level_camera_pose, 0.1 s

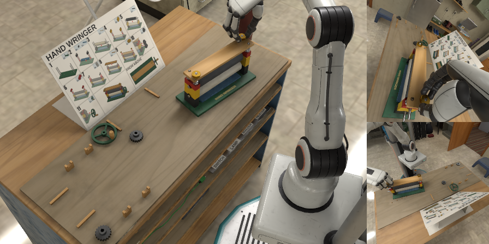R 220 981 1193, 0 100 0, -93 0 -36, 19, tips 22 45 176, 34 85 177, 8 85 177, -14 57 88, -30 57 79. Camera 1172, 1 78 63, 100 -1 0
R555745548500600500407500464019t500500500i500500500m500500500r500500500l500500500

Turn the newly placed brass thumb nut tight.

R555745548500600500402500480004t503536487i497485494m499483492r500501496l500501497
